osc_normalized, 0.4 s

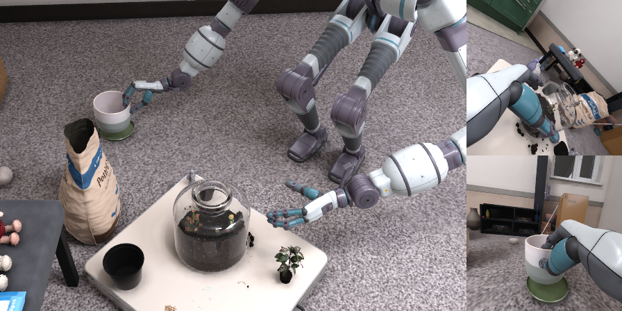R 425 -747 145, 69 -15 -71, 38 -76 53, 0, tips 22 48 152, 31 70 154, 7 67 153. L 582 108 321, 16 -95 -27, -98 -19 8, 119, tips 21 13 152, 30 -130 154, 6 -130 154. Camera 1518 578 1526, -58 -41 -70, -61 79 4

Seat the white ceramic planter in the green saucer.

[0.004, -0.004, -0.192, 0.000, 0.000, 0.001, 1.00, 0.000, 0.000, 0.000, 0.004, 0.027, 0.024, 0.000, 0.000, 0.000, 0.000, 0.002, 0.000, 0.000, 0.000, 0.001, -1.00, 0.000, 0.000, 0.000, 0.000, 0.000, 0.000, 0.000, 0.000, 0.000]
